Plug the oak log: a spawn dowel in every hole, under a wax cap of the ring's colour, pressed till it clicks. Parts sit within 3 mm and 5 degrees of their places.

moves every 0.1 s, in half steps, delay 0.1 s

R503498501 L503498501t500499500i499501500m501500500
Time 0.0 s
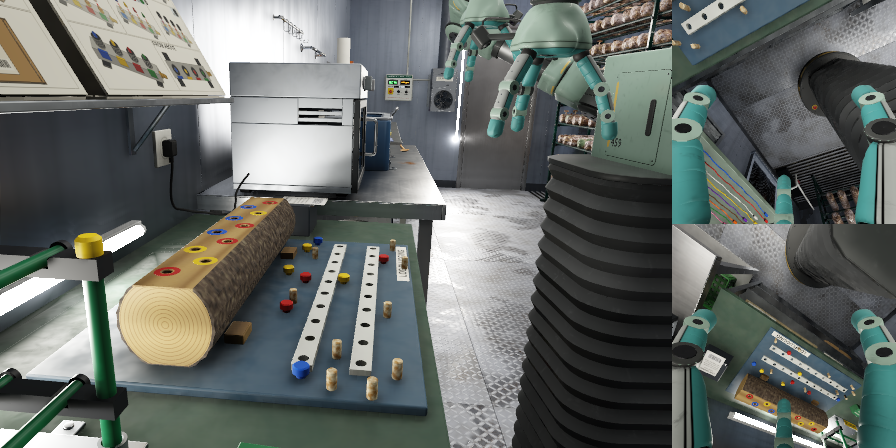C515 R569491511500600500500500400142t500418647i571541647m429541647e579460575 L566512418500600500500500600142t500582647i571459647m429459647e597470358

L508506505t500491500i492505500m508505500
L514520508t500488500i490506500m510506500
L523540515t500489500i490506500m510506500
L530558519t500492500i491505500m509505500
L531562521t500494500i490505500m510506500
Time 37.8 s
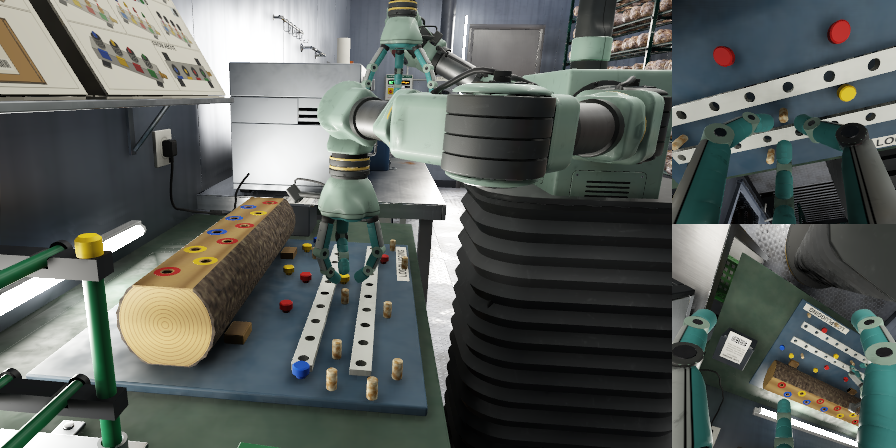C515 R530501522500600500491500400142t500418647i571541647m429541647e545470584 L502570429500600500484500599026t500521647i518490647m482490647e536511367

L503530501
L501522502
hold
hold
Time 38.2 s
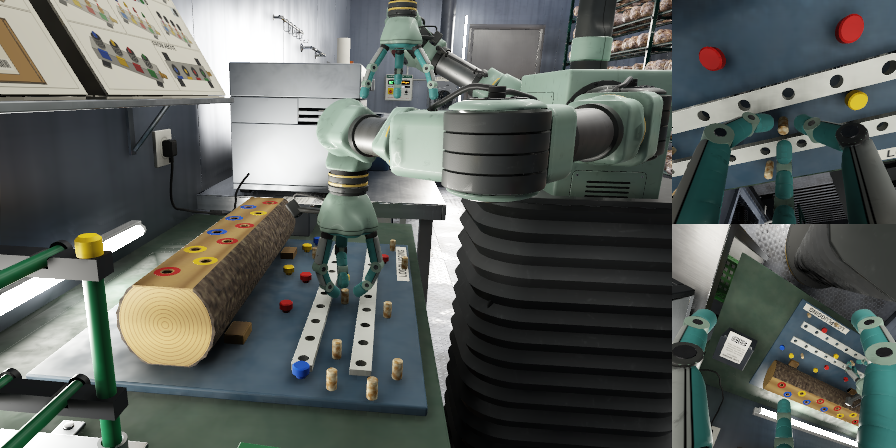C515 R530501522500600500491500400142t500418647i571541647m429541647e545470584 L502575429500600500484500599026t500521647i518490647m482490647e536514367

L503500501
hold
hold
Lt500495500i495502500m504502500
hold
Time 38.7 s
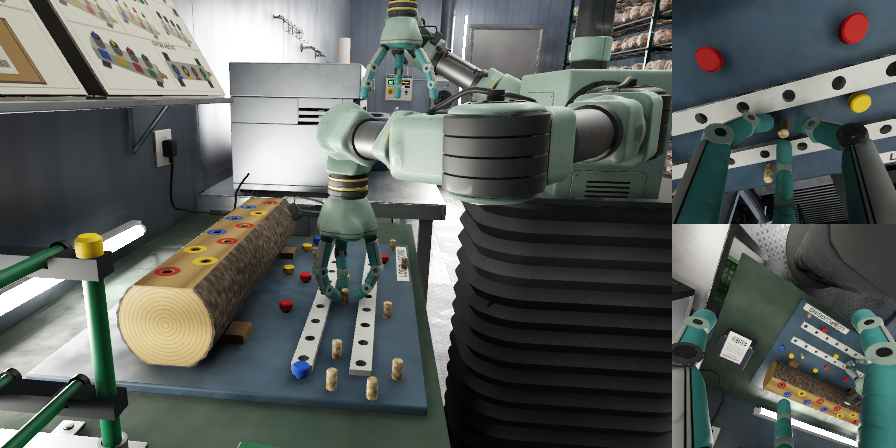C515 R530501522500600500491500400142t500418647i571541647m429541647e545470584 L502576429500600500484500599025t500520647i518490647m482490647e536515367

Lt500495500i495503500m504502500
Lt500495500i495503500m504502500
Lt500495500i495503500m504502500
Lt500495500i495503500m504502500
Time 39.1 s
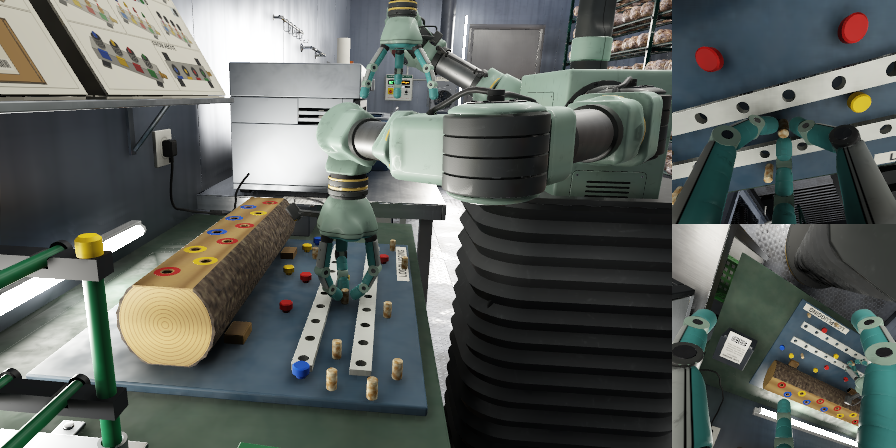C515 R530501522500600500491500400142t500418647i571541647m429541647e545470584 L502576429500600500484500599014t500514647i513493647m487492647e536515367

Lt500495500i495503500m505503500
Lt500498499i497502498m502501499
Lt500495497i493504495m506504496
Lt500494496i491505494m508505495
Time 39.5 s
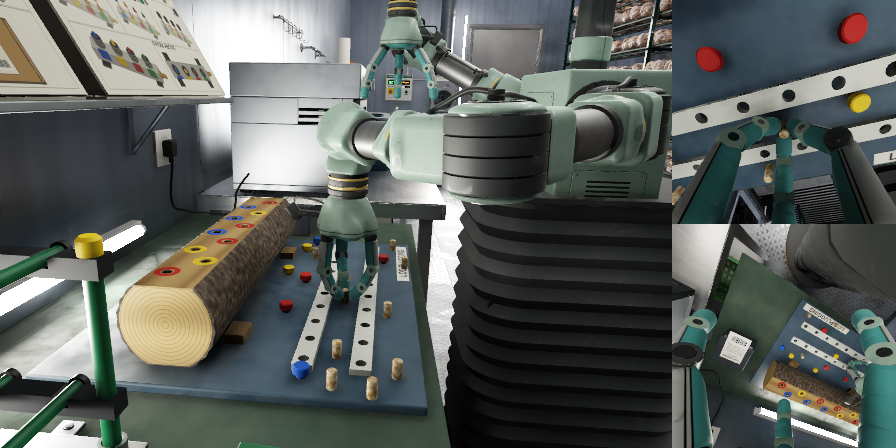C515 R530501522500600500491500400142t500418647i571541647m429541647e545470584 L502576429500600500484500599009t500512647i510494648m488493647e536515367

L503490501i492505495
L503478501
L498466504
L487460510500498500500m507504496
